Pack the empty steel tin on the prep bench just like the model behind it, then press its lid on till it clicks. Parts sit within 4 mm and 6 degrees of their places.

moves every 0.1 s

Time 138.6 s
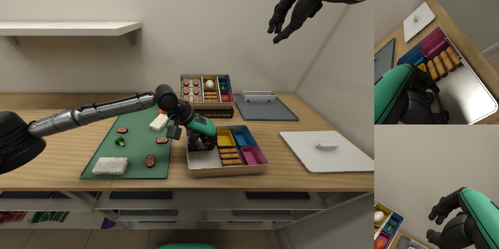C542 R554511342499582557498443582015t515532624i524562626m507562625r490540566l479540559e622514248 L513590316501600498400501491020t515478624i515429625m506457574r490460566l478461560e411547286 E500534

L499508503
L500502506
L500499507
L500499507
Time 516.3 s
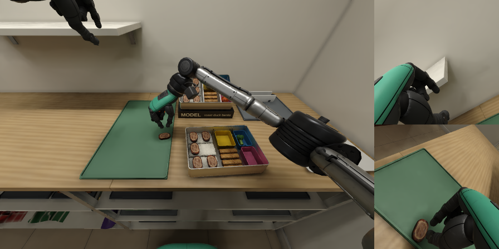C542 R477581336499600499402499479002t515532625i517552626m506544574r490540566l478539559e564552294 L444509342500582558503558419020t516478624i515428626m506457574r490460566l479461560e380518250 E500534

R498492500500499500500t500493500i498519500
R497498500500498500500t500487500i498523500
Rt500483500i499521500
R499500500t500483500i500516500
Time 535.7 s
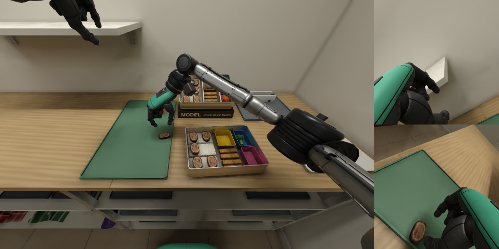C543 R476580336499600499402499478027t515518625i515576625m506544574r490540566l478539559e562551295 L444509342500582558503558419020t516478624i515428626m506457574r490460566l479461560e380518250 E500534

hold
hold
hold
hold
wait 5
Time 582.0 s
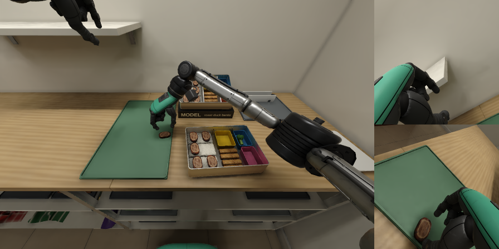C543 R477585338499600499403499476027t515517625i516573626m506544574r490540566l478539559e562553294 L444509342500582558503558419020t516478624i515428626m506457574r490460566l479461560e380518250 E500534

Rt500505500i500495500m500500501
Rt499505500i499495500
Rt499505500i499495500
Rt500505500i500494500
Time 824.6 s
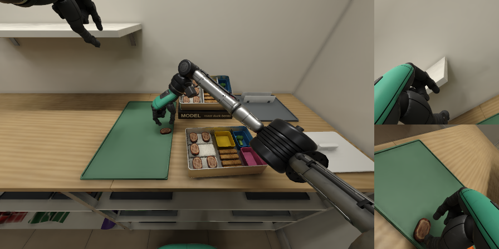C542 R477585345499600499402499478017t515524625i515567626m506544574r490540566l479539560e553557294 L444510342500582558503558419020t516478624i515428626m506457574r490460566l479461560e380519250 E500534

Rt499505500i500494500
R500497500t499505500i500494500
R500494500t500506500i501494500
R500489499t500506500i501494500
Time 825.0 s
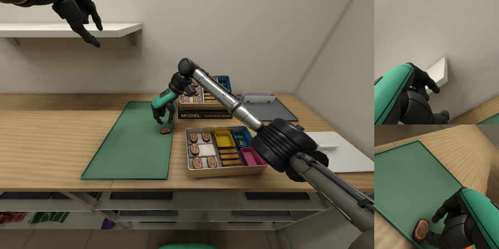C542 R477584345499600499402499478007t515530625i516560626m506544575r490540566l479539560e553557294 L444510342500582558503558419020t516478624i515428626m506457574r490460566l479461560e380519250 E500534

R500487499t500503500
R499489500500499499500t500495500i499509500
R498495501500498499500t500488500i499516500
R497499501t500483500i499521500
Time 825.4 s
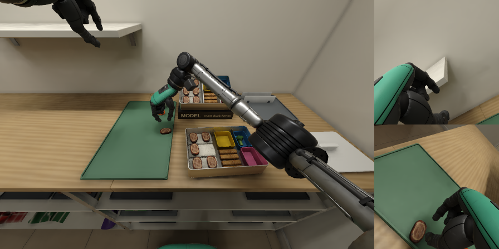C542 R476581345500600499403499477017t515524625i515568626m506544575r490540566l479539560e552554294 L444510342500582558503558419020t516478624i515428626m506457574r490460566l479461560e380519250 E500534

R498500500t500482500i499520500
Rt500487499
Ri500507499
hold
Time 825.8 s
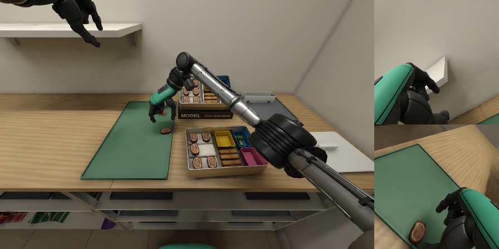C542 R476580345500600499403499476040t515509624i515585625m506544575r490540566l479539560e551554294 L444510342500582558503558419020t516478624i515428626m506457574r490460566l479461560e380519250 E500534

hold
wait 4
R503506500500501501500
R504513500500501502500
R504519499
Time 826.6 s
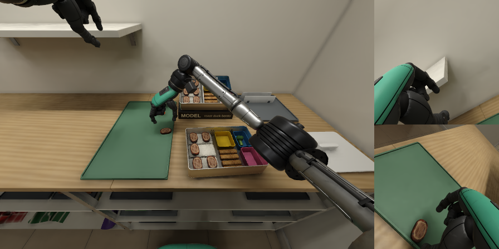C542 R477583345498600499403498477041t515509624i515585625m506544575r490540566l479539560e553556294 L444510342500582558503558419020t516478624i515428626m506457574r490460566l479461560e380519250 E500534

R501521499500500501500
R500524500
R500523500
R500519499
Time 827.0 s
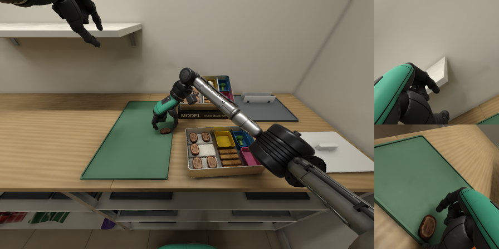C542 R477592345498600499403497478041t515509624i515585625m506544575r490540566l479539560e553561292 L444510342500582558503558419020t516478624i515428626m506457574r490460566l479461560e380519250 E500534

R500513500
hold
R500502500
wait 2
Rt500506500i500494500
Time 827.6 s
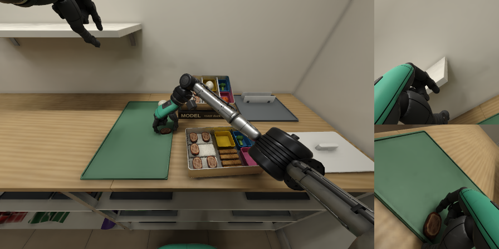C542 R477596345497600499403497478041t515509624i515585625m506544575r490540566l479539560e553562292 L444510342500582558503558419020t516478624i515428626m506457574r490460566l479461560e380519250 E500534

hold
Rt500506500
Rt500499500i500495500
Ri500495500
Ri500495500
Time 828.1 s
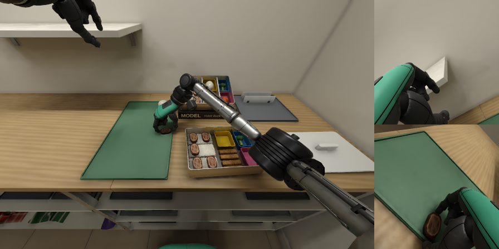C542 R477596345497600499403497478035t515512624i515580625m506544575r490540566l479539560e553562292 L444510342500582558503558419020t516478624i515428626m506457574r490460566l479461560e380519250 E500534

Ri500495500
hold
R501500500t501502500i501498500
Rm500499498r500500499l500500499
Rt500503500i501498500r500500498l500500498
Rm500500497
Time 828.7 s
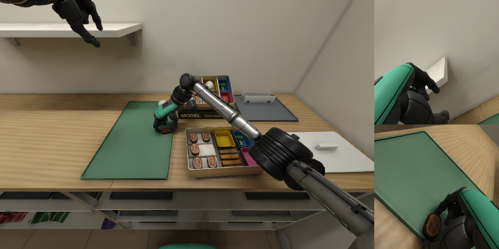C542 R477596345497600499403497478033t515513624i515579625m506543573r490540564l479539558e553562292 L444510342500582558503558419020t516478624i515428626m506457574r490460566l479461560e380519250 E500534

hold
Ri500497500r500500499
hold
R500497500
R500492500
R500483500500500499500
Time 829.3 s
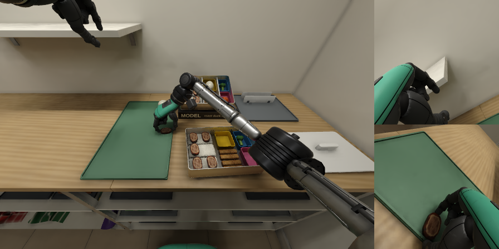C542 R477595345498600499403497478032t515514624i515578625m506544571r490540564l479539558e553562292 L444510342500582558503558419020t516478624i515428626m506457574r490460566l479461560e380519250 E500534

R500476500t500502500i500497500
R500477500
R500487499t500502500i500498500
Rt500500501i500499500m500500503r500500503l500500502
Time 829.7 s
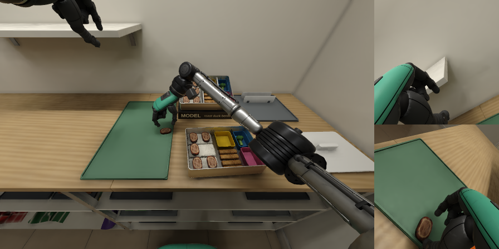C542 R477587345498600499403498478029t515516624i515575625m506544571r490540564l479539558e553558293 L444510342500581558503558419020t516478624i515428626m506457574r490460566l479461560e380519250 E500534

R500500500t500505500i500495500
Ri500495500r500500502
Rt500505500i500495500
Rt500504500i500495500
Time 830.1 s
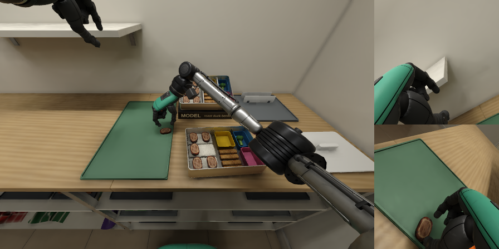C542 R477587345498600499403498478022t515520624i515571625m506544574r490540566l479539560e553558293 L444510342500582558503558419020t516478624i515428626m506457574r490460566l479461560e380519250 E500534

Rt500504500i500495500
Rt500504500i500495500
Rt500504500i500495500
Rt499504500i500495500
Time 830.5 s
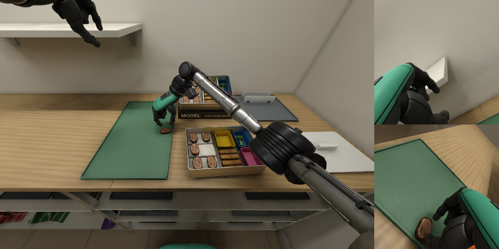C542 R477587345498600499403498478015t515525624i515565626m506544574r490540566l479539560e553558293 L444510342500582558503558419020t516478624i515428626m506457574r490460566l479461560e380519250 E500534

R500498500t500504500i501495500
R500493500t500505500i501494500
R500487499t500505500i501495500
R500483499500500499500t500505500i500495500
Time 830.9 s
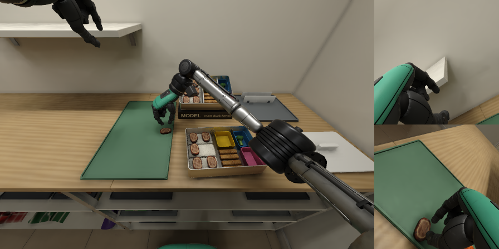C542 R477584345498600499403498478006t515530624i516558626m506544574r490540566l479539560e553557293 L444510342500582558503558419020t516478624i515428626m506457574r490460566l479461560e380519250 E500534

R499485500t500496500i499509500
R497491500t500489500i499516500
R496497500500499500500t500484500i499521500
Rt500482500i500520500
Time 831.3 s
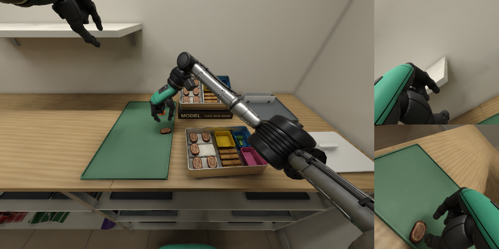C542 R476580345499600499403499477021t515522625i515572626m506544574r490540566l479539560e551555294 L444510342500582558503558419020t516478624i515428626m506457574r490460566l479461560e380519250 E500534

Rt500486500i500514500
hold
hold
hold
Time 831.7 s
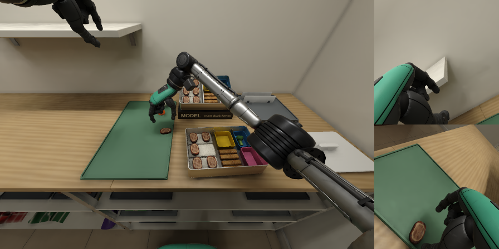C542 R476580345499600499403499477042t515508625i515585626m506544574r490540566l479539560e551554294 L444510342500582558503558419020t516478624i515428626m506457574r490460566l479461560e380519250 E500534

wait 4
R502506500500501501500
R504513500
R504520500500501501500
R501522500
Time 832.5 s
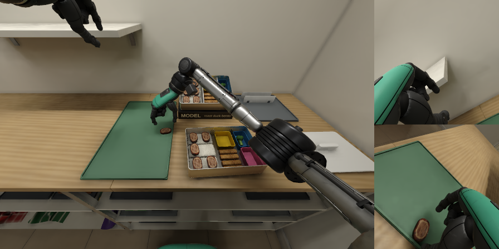C542 R477585345498600499402498478042t515508625i515585626m506544574r490540566l479539560e553558293 L444510342500582558503558419020t516478624i515428626m506457574r490460566l479461560e380519250 E500534

R500524500
R500523500
R500519500
R500513500
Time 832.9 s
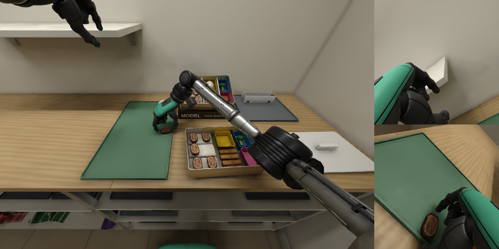C542 R477594345498600499402498478042t515508625i515585626m506544574r490540566l479539560e553562292 L444510342500582558503558419020t516478624i515428626m506457574r490460566l479461560e380519250 E500534

R500506500
hold
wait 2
R500500500t500504500i500499500
Rt500507500i500497500
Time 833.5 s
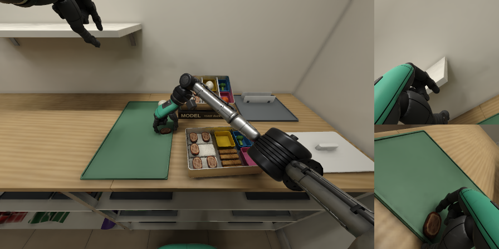C542 R477596345498600499402497478041t515509625i515585626m506544574r490540566l479539560e553562292 L444510342500582558503558419020t516478624i515428626m506457574r490460566l479461560e380519250 E500534

Rt500506500
Rt500504500
Rt500498500i500497500
Ri500496500
hold
Ri500496500
hold
Ri500496500
Ri500496500
Ri500496500
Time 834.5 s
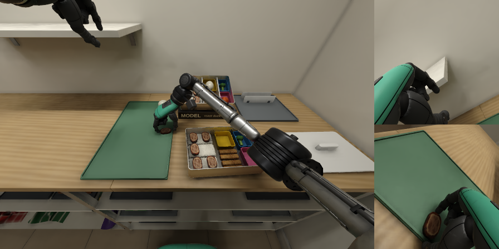C542 R477596345498600499402497478036t515511625i515581626m506544574r490540566l479539560e553562292 L444510342500582558503558419020t516478624i515428626m506457574r490460566l479461560e380519250 E500534

Ri500495500
hold
Ri500495500
Ri500494500
hold
Ri501498500
Rt500502500i501497499m500500499r500500499l500500499
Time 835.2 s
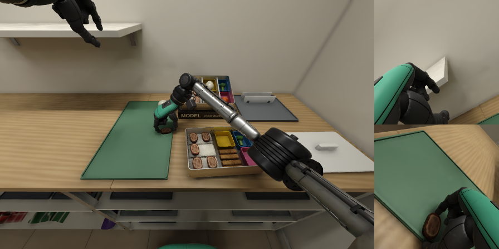C542 R477596345498600499402497478035t515511625i515579626m506544574r490540566l479539560e553562292 L444510342500582558503558419020t516478624i515428626m506457574r490460566l479461560e380519250 E500534

Ri501496499m500500498r500500498
Rt500502500l500500498
Rm500500498
Rr500500499
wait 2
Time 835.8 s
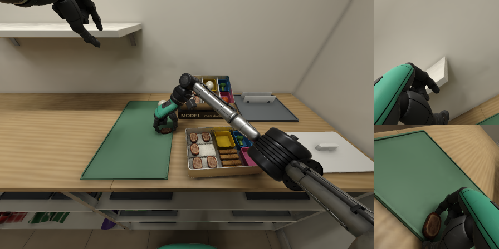C542 R477596345498600499402498478034t515512625i515578625m506544572r490540564l478539558e553562292 L444510342500582558503558419020t516478624i515428626m506457574r490460566l479461560e380519250 E500534

R500494500l501501500
R500488500
R500479500500500499500
R500474499t500501500i500497500
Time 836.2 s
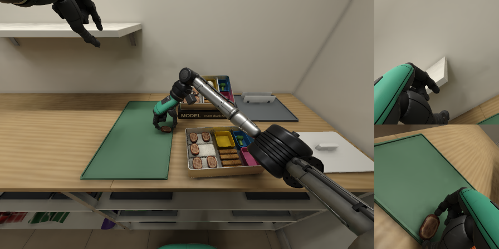C542 R477590345499600499402499478032t515513625i515575625m506544572r490540564l479540558e552560292 L444510342500582558503558419020t516478624i515428626m506457574r490460566l479461560e380519250 E500534

R500476499t500502500i500498500
R500487499
Rt500503500i500498500m500500503r500500502l500499502
Rt500505500i500496500
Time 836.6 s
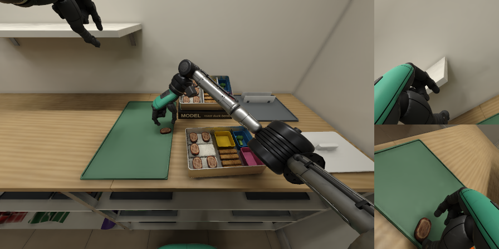C542 R477585345499600499402499478028t515515625i515573625m506544573r490540565l479539558e552558293 L444510342500582558503558419020t516478624i515428626m506457574r490460566l479461560e380519250 E500534

Rt500505500
Rt500505500i500496500
Rt500505500i500496500
Rt500505500i500496500
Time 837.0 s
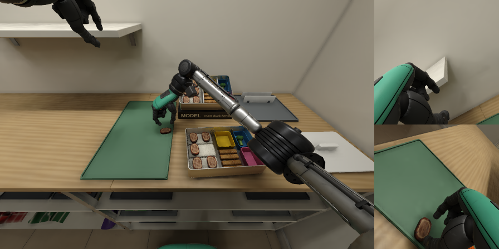C542 R477585345499600499402499478020t515522625i515568625m507544574r490540566l479539559e552558293 L444510342500582558503558419020t516478624i515428626m506457574r490460566l479461560e380519250 E500534

Rt500505500i500496500
R500497500t500505500i500496500
R500493500t500505500i500496500
R500489500t500505500i500496500
